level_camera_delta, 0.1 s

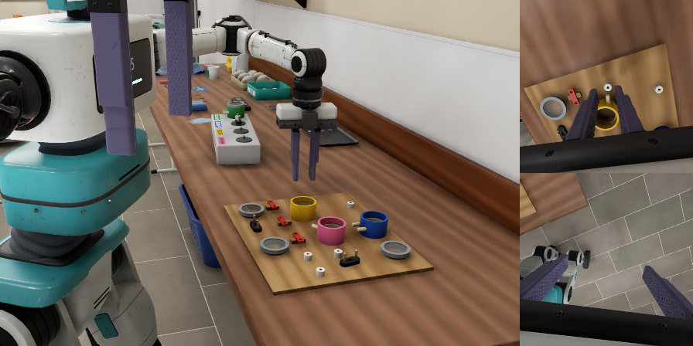R -101 140 515, 0 100 0, -23 0 -97, 128. L 108 446 1179, 0 100 0, 99 0 13, 28. Base. Camera 531, 0 35 94, 100 -1 0

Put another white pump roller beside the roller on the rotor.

R500500500 L503513493499500499500 B500500500
